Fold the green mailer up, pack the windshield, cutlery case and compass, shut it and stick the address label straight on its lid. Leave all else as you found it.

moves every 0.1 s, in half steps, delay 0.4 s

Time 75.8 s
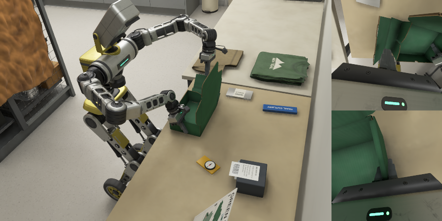C539 R505771531537591482455500410009e433701495 L539739608490597479457477413000e512693680

L516576532469500515500
L508552516481500509500
hold
L501502498500500500500
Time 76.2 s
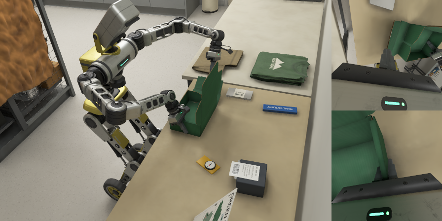C539 R505771531537591482455500410009e433701495 L547752623477585453462448424000e505704696

L501500498
L499504494499500502500
L491522481492500504500e498538496
L482544467484500508500e494574491
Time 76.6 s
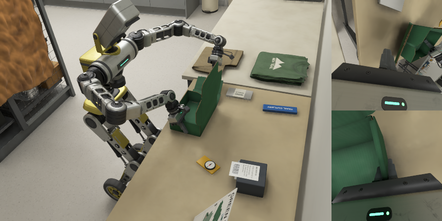C539 R505771531537591482455500410009e433701495 L548759625474580446464440429000e504708697

L478552459483498510500e488590486
L473538446487498508500e491572481
L468522435
L472500440
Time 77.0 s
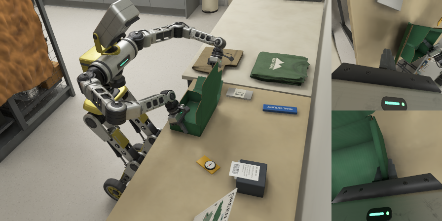C539 R505771531537591482455500410009e433701495 L546763621471576441466435432000e504716696

L479482455504500498526
L486466468512500494500
L490458476519500491531
L493460480519500491500
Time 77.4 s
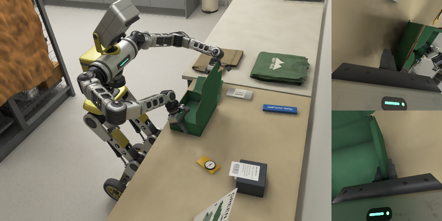C539 R505771531537591482455500410009e433701495 L539768609469571437469430436000e503726692

L491464479515500493500
L486470468508500496500
L479476455
L472486443
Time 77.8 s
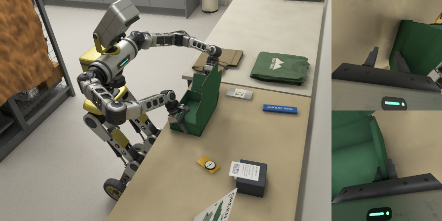C539 R505771531537591482455500410009e433701495 L537761604473578444466438429046e505723690

L470492439500502500500
R503514500496502499500 L472498440503500500500
L468504439507502498500
L467514446521504491500
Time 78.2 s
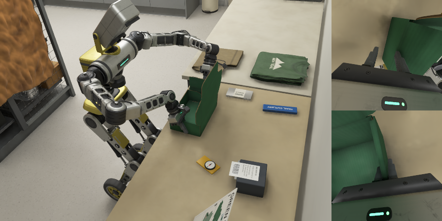C539 R505771531537591483456501410009e432701495 L532755594475582449464443426046e509721683

R505514511496500499504 L486528475540502482500
L496532492548500478500
R501514506500500497500 L501534498548500475500
L506534499542498469500
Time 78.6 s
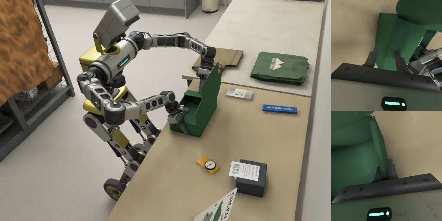C539 R505771530537591481455500411009e432701495 L528755584479588457461452421046e512720674

L509534501534498463500
L515534503521500458500
L520532503510500455497
L522528504503502455500
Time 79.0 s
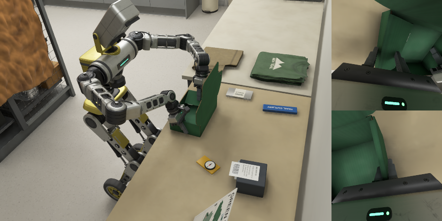C539 R505771530537591481455499411009e433701495 L527761583497599488456488411046e516715660

R502514504 L521520505499504460500
L519514509497504470500
L516506509494502481484
L511502508490500493500
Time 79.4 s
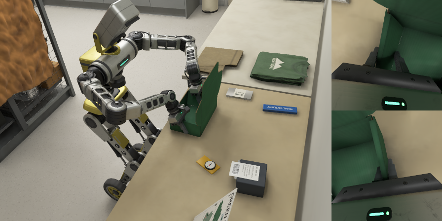C539 R505771531537591481455499411009e433701495 L530767583529596497456511411043e516715657

L505504506492500501490
L506504505489498505490
L503506502489498505490
L503510502491500506490
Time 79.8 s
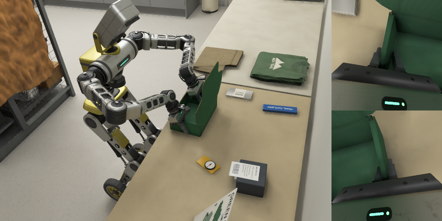C539 R505771531537591481455500411009e433701495 L533768585543590492456513411029e516716660

L502518501494500505494
L502524501
L502530501
L502536501502498501497
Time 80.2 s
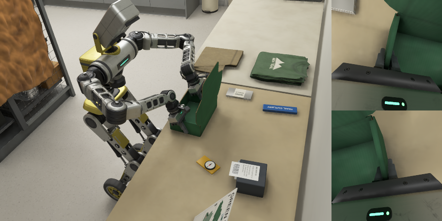C539 R505771531537591481455499411009e433701495 L533768585539590482456502410009e515717667

R502514501500500497517 L502540501502498501510
R508512499500498497500 L502542501502500501506
R512508497 L504532498
R514500495 L504532501
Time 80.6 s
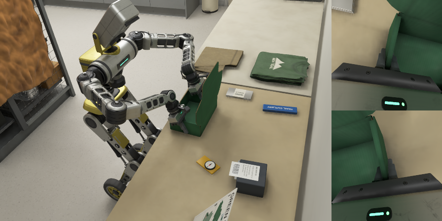C539 R505771531537591481455500411009e433701495 L533768585538590481456500410009e514717668

R511496495498500499500 L504536501
R507496498
L506536502
R503500500
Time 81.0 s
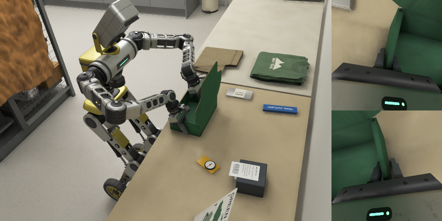C539 R506770531538591482456500410026e433701495 L533771585537591481456500410015e514718667

hold
hold
hold
hold
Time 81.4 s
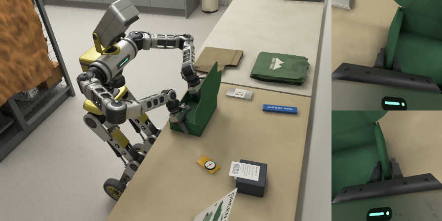C539 R506769531538591481456500410026e433701495 L533771585537591481456500410015e514718667

R504502498
R505502496
hold
R504504498
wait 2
R500494500 L504504501500498497511
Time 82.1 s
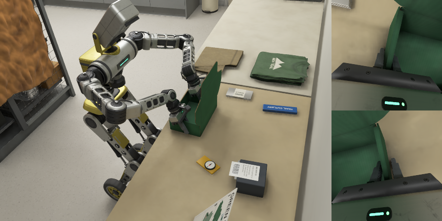C539 R507769530538591481456500410026e433701495 L533771585537591482456500410015e514718667

R497480500 L502470501
R492452504 L497436500
R488426506 L490416503
R487416508 L488414506
R484422505500502503500 L489420509499498502500
R469448492507514508500 L501450518496478509500
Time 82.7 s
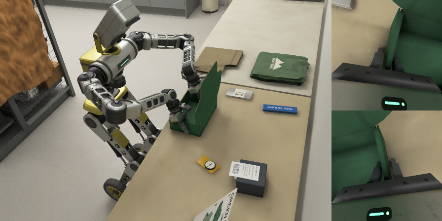C539 R507768530538591481456500410026e432700495 L533769586536592483456500410026e515717667

R453474476515530513500 L516482529494454518500
R437486461520544520500 L529496541492432529500
R424484452524552525518 L537498551488418533500
R418480450526556526500 L540496557487412535500
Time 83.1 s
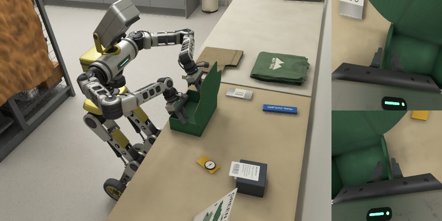C539 R503749532537591481454500411026e428691493 L531749587537591482459499409026e515709669

R419482451526558526500e439494478 L540496557487412538500
R433486459522548521500 L543496553487412538500
R451488469517536517500 L547496551487410538540
R472494484510520510500 L554496542488410536540
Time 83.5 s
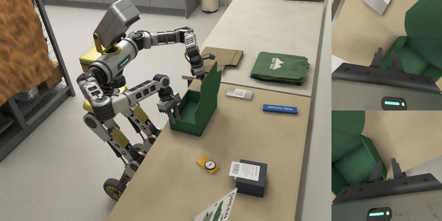C539 R490745524520597486431504428041e421690490 L536748595526596490503489401026e515709671

L560498529486412532540
L563498512485410517540
L567498499489406502532
L567498487491402496500
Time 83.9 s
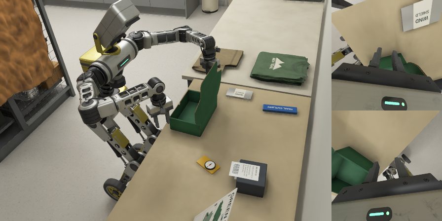C539 R475742515500600500409500459044e409690486 L547746609501599490574492433059e514710676

L565500478489402495500
L564502473489404495500
L564502473489404495500
L563506472489402495500
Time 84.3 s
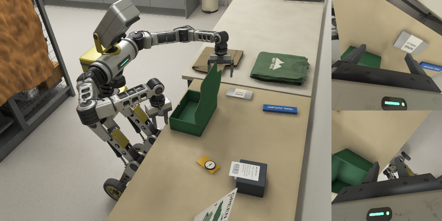C539 R475742515500600500408500460044e409690486 L559746611499598480599498487109e514710675

L560512472491406496500
L549528477494430495500
L535546483495458496500
L518562493498480499500
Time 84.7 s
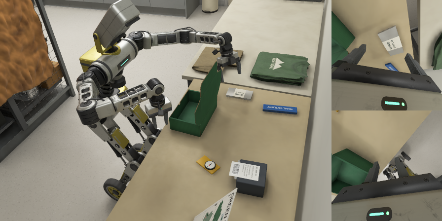C539 R475742515500600500409500460044e409690485 L575746605520596479577498564109e516710666

L507564498
L500556500
L500542500
L500524500
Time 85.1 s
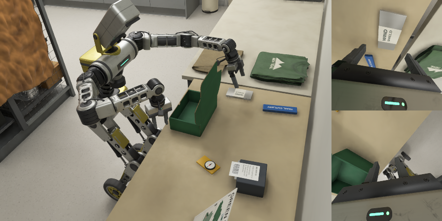C539 R475742515500600500409500460044e409690485 L584752601530594486542500591109e516711659

hold
hold
hold
hold
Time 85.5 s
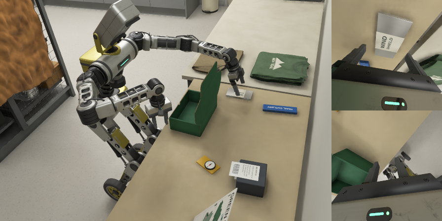C539 R475742515500600500409500460044e409690485 L585764601531594487540500592109e516717657

hold
R498500499 L499498502
R496498499
R497498500 L499500502
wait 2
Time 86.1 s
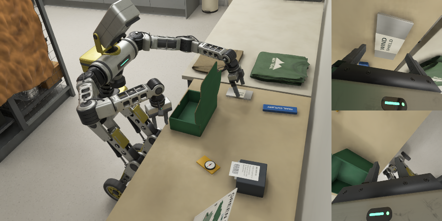C539 R475742515500600500409500460044e409690485 L585765601531594486540500592109e516717657

hold
L492518504
L487534508
L492536507
L499526502
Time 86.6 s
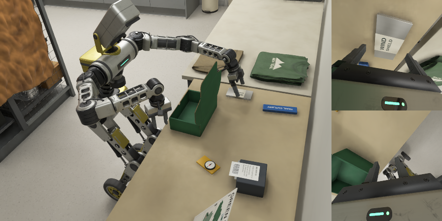C539 R474741515500600500409500460044e408690485 L585765601531594486540500592109e515717658

L498514499
hold
hold
L500500500500500500463
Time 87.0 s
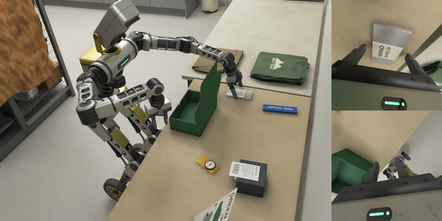C539 R474741515500600500409500460044e408690485 L583771602531594486540500592109e515720660

hold
hold
hold
hold
hold
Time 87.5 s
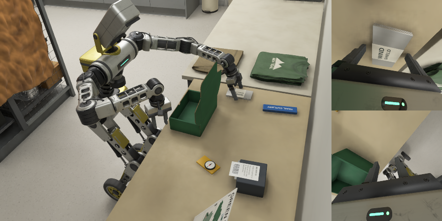C539 R474741515500600500409500460044e408690485 L583772602531594487540500592095e515720660

L500478500500500500496
L500452500
L501422498498506499500
L496406502500516500500
L474406508500538500500
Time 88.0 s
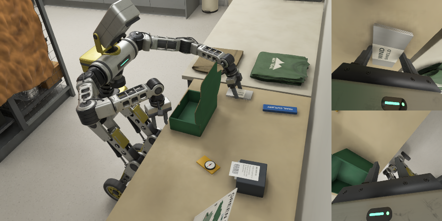C539 R474741515500600500409500460044e408690485 L583772602531594486540500592075e515720660

L448424517500556500500
L424456526500564500500
L409484530500566500500e479496586
L400498531499568502500e473502584
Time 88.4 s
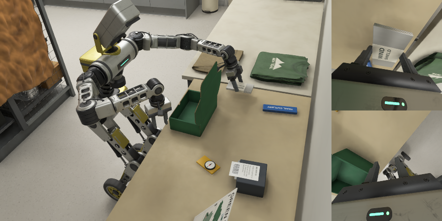C539 R474741515500600500409500460044e408690485 L582754602530594484548500588075e516712664

L399502530500568503500
L397504519500566503500
L400502501499566502500
L412502468500566500500
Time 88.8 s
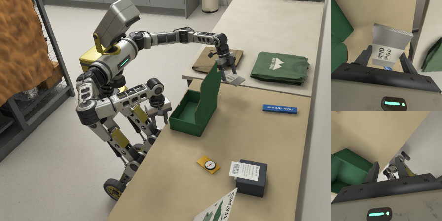C539 R474741515500600500409500460044e408690485 L565746608520594472583499556075e511711682

L428502435502568501500
L442502413500568503500
L449500406499562502500
L451500407498544499500
